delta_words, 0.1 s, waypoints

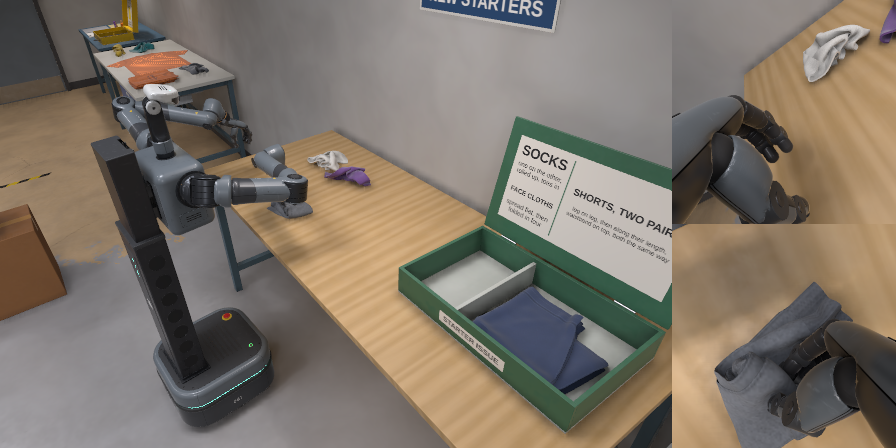R -245 1034 1697, 64 66 -40, -56 75 34, 5, tips 19 39 122, 25 62 125, 6 60 125, -13 55 121. L -495 892 2030, 0 100 0, -74 0 -68, 47, tips 16 -15 124, 26 -78 125, 6 -78 124, -15 -78 121. Base. Camera 1076, -3 56 83, 100 6 0

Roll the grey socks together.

R left 5 down 2 away 1 tipaway 3 tipleft 6 open 7t498493501i500500499m500501500r499507500 L right 1 tipaway 0 open 1t500500500i500500500m500500500r500500500 B500500500
